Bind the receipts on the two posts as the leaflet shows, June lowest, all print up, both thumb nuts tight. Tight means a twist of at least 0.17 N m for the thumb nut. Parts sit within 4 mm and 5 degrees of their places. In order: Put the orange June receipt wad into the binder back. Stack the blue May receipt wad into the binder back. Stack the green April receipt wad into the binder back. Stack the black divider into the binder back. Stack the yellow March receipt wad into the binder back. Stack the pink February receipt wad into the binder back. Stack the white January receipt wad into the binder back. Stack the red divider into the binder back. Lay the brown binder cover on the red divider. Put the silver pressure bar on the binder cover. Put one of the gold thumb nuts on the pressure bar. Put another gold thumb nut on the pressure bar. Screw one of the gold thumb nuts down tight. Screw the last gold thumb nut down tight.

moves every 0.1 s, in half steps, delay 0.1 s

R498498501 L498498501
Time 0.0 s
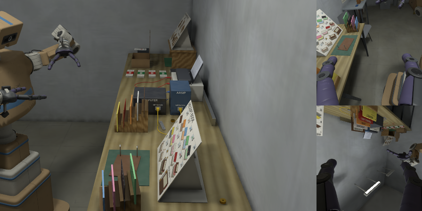C522 R371634601562515577422500563126t500426646i500574647e295666538 L382630692519546413402508483126t500575646i500426647e365628800

R498494501 L498494501
R496484501e491480497 L496484501e507492496
R496470501e485464496 L496470501e510480493
R496460501e485452496 L496460501e510470493
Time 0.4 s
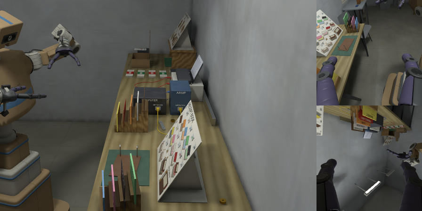C522 R371631601562515577422500563126t500426646i500574647e294662537 L382627692518546413402508483126t500575646i500426647e366626799

R498450501e489446495 L498450501e515464490
R498444501e492440496 L498444501e517460486
R498446501e493444497 L498448501e512458489
R497450499e492448498 L497452499e506458494
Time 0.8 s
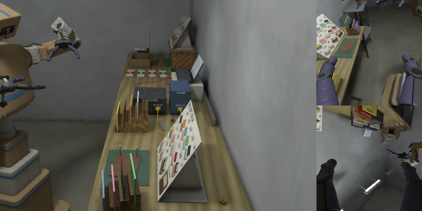C522 R371621601562515577422500563126t500426646i500574647e292653536 L382618693518546413402508483126t500575646i500426647e368620797

R497458499e493454500 L497456499e506462494
R498458501e494454499 L498456501e506462494
R498454501e494454499 L498456501e506462494
R498454501e494454499 L497456502e506462494
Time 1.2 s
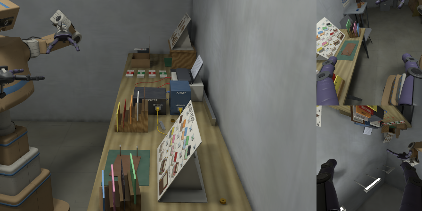C522 R371612601562515577422500563126t500426646i500574647e290642536 L382608692518546413402508483126t500575646i500426647e369611796

R497456502e494454499 L498456501e505462497
R497458502e494456499 L498456501e504462495
R497460499e497460499 L497460499e506466494
R497460499e497460499 L497462499e507466496
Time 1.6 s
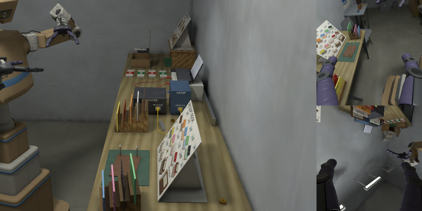C522 R371604601562515577422500563126t500426646i500574647e289632536 L382600692518546413402508483126t500575646i500426647e370603796

R498462501e496458501 L498462501e505466497
R498460501e493454500 L497460502e503464498
R498462501e490454500 L497462502e502464499
R497470502e490462500 L498470501e502472499
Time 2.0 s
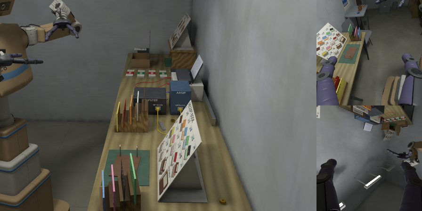C522 R371596601562515577422500563126t500426646i500574647e288623536 L382592692518546413402508483126t500575646i500426647e371596795

R496484501e493478500 L498482501e505486497
Re497492499
R498496501
hold
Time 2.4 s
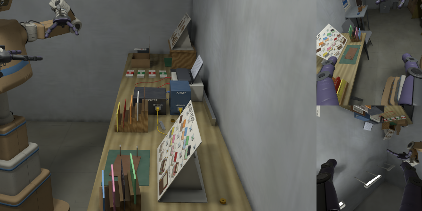C522 R371593601562515577422499563126t500426646i500574647e286618536 L382589692518546413402508483126t500575646i500426647e371592795

hold
hold
B502499501
B506495503
B512489506
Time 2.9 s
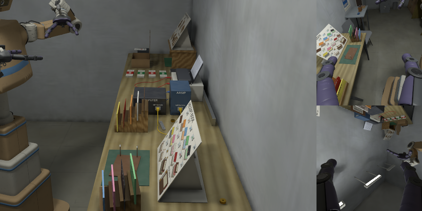C522 R372593601562515577422500563126t500426646i500574647e288618534 L382589692519546413402508483126t500575646i500426647e371592794

B518484509
B524479512
B530474515
B536470518
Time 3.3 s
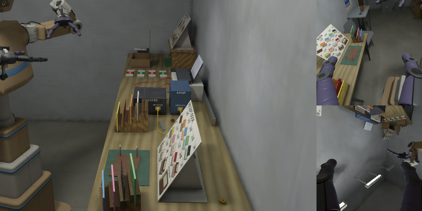C522 R378593595560515578421500561126t500426646i500574647e295618527 L387589687521546414402508481126t500575646i500426647e373592788

B539467520
B544463522
B547460524
B549459525
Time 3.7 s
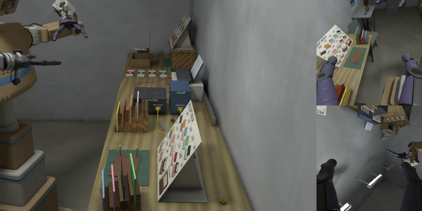C522 R395593582555515582417500556126t500426646i500574647e316618509 L398589674526546415403508475126t500575646i500426647e379592774

L497498499 B550458525
B551457525
B551457525
B551458525
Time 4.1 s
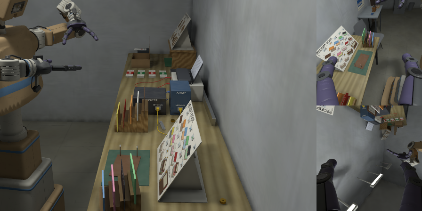C522 R417593567549515586413499550126t500426646i500574647e344618488 L414589658532546417406508468126t500575646i500426647e387592758

B549459525
B544462523
B541465521
B537469519
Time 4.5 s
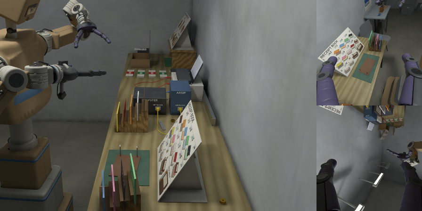C522 R440593553543515589410499543126t500426646i500574647e372618470 L430589644538546420408508461126t500575646i500426647e395592742

B533472516
B528477513
B522481511
B516486508
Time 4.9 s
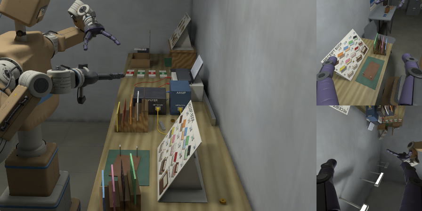C522 R458593544538515591408499539126t500426646i500574647e395618457 L443589635542546422410508457126t500575646i500426647e403592730

B509492505
hold
hold
hold
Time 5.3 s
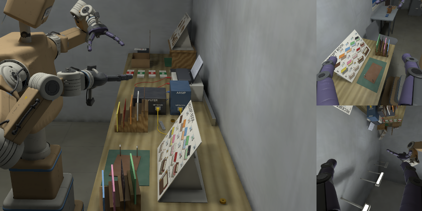C522 R461593543537515592407500537126t500426646i500574647e399618455 L445589633543546422411508455126t500575646i500426647e404592728

hold
hold
hold
hold
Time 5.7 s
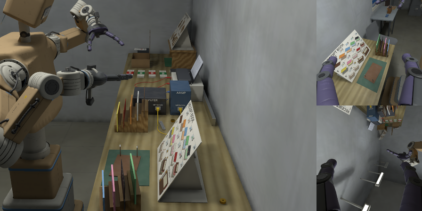C522 R461593543537515592407499537126t500426646i500574647e399618455 L446589633543546422411508455126t500575646i500426647e405592728

R512504504505506504500 L502496503493496504500t500498500i500503500
R533510506511510509500 L509494503488490511500t500488500i500512500
R553518510517516515500 L518492505482486517500t500488500i500512500
R566522511522522519500 L523492506479482522500t500489500i500511500
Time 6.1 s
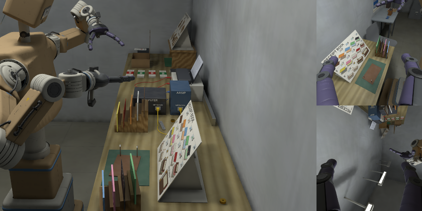C522 R465594544540513591409495540126t500426646i500574647e400620456 L447589634544544422412503452125t500571646i500430647e404593728

R571526512523524520500 L526492506477480523500t500493500i500511500
R573526511525526522500 L523490506476480521500t500494500i500511500
R568528512523526523500 L522490504474480522500t500495500i500511500
R564532512521524524500 L523490506474478522500t500494500i500511500
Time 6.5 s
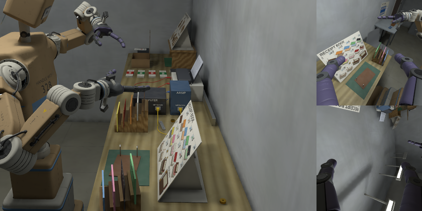C522 R480600546552505585418474552126t500426646i500574647e406629463 L452587635548539421421480442097t500558646i500445647e404595729

R558538514519522528500 L523490506476478521500t500493500i500511500
R549544515514520532500 L523490506476480521500t500492500i500511500
R537550516510516537500 L522490504474480522500t500492500i500511500
R527554515509512538500 L524490503475480524500t500492500i500512500
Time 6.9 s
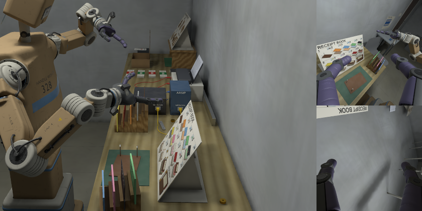C522 R493608549564506577434452558126t500426646i500574647e411635470 L458586636553533422435457437076t500550646i500457647e404597729

R520558515504510538500 L524490503475478524500t500492500i500512500
R517558515502510539500 L525490505476478521500t500492500i500512500
R515558514502508539500 L523490506476480521500t500490500i500513500
R513558515502506539500 L522488504476480521500t500488500i500513500
